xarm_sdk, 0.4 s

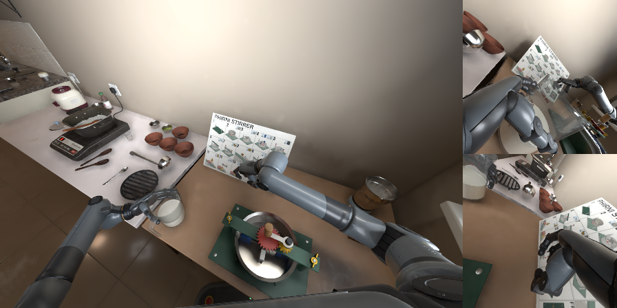R 531 -97 95, 0 1 -100, 77 64 1, 15, tips 17 25 107, 26 69 109, 6 44 75, -13 40 67. L 429 236 94, -38 -92 -7, -93 38 -1, 96, tips 15 14 121, 30 -114 119, 6 -111 123, -18 -108 121. Base. Head -4 46. Camera 131 -5 690, 69 -5 -72, -7 -100 0
right.set_servo_cartesian([530.6, -97.0, 95.3, 179.7, -0.4, 129.9])
right.set_gripper_position(132)
right.move_thumb(16.8, 24.7, 107.1)
right.move_index(25.9, 68.5, 108.8)
right.move_middle(5.6, 43.6, 74.9)
right.move_ring(-13.1, 39.9, 66.5)
left.set_servo_cartesian([428.6, 235.6, 93.5, -172.0, -85.7, -120.2])
left.set_gripper_position(850)
left.move_thumb(15.0, 13.8, 120.8)
left.move_index(29.9, -113.9, 118.8)
left.move_middle(5.6, -111.3, 122.7)
left.move_ring(-18.0, -107.6, 120.9)
base.move(0.0, 0.0, 0.0)
head.move(-4.1, 46.0)

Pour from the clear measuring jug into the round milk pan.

right.set_servo_cartesian([530.2, -97.1, 95.4, 179.7, -0.4, 129.9])
right.set_gripper_position(136)
right.move_thumb(16.9, 24.3, 106.9)
right.move_index(25.5, 68.6, 108.8)
right.move_middle(5.6, 43.6, 74.7)
right.move_ring(-13.2, 39.9, 66.6)
left.set_servo_cartesian([428.3, 236.2, 94.9, -171.9, -85.8, -120.3])
left.set_gripper_position(844)
left.move_thumb(19.0, -10.2, 124.8)
left.move_index(29.0, -98.1, 123.7)
left.move_middle(5.6, -97.2, 124.7)
left.move_ring(-18.1, -100.6, 122.9)
base.move(0.1, 0.0, 0.0)
